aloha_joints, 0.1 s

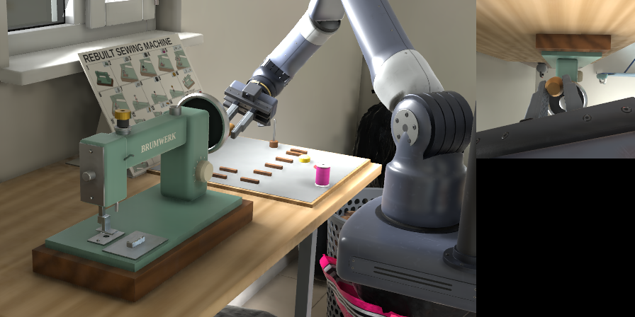R joints 34 54 75 52 94 23, 506 -92 136, 7 90 -44, -95 -7 -30, 23. Torso joints 513. Base. Camera -222 1313 558, 43 -85 -29, -89 -46 4
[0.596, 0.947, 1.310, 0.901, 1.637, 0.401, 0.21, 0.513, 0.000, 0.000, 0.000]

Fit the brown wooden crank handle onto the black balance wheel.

[0.551, 0.909, 1.461, 1.004, 1.614, 0.391, 0.00, 0.513, 0.000, 0.000, 0.000]
